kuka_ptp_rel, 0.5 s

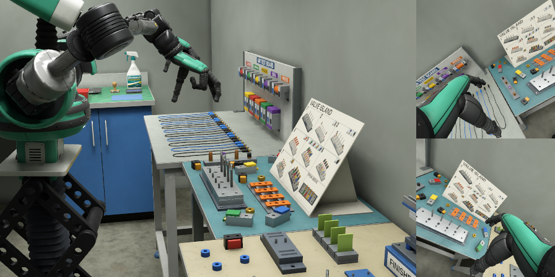R joints 130 38 -103 120 83 -79 82, 429 -48 333, 0 0 -100, 100 0 0, 96, tips 15 -12 123, 23 106 124, 6 106 125, -10 40 66, -21 39 60. L joints 52 106 -29 112 102 -71 22, 403 431 359, -2 -11 -99, -100 -9 3, 96, tips 15 12 123, 23 -106 124, 6 -106 125, -10 -40 67, -21 -39 59. Torso joints 322. Base. Camera 361 -1492 582, 7 97 -25, 100 -8 -2

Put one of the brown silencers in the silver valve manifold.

R: PTP_REL {A1 -0.02, A2 -0.03, A3 -0.03, A4 0.04, A5 -0.04, A6 0.02, A7 0.07}
L: PTP_REL {A1 19.71, A2 -6.18, A3 -25.83, A4 10.78, A5 -8.91, A6 5.74, A7 -2.93}
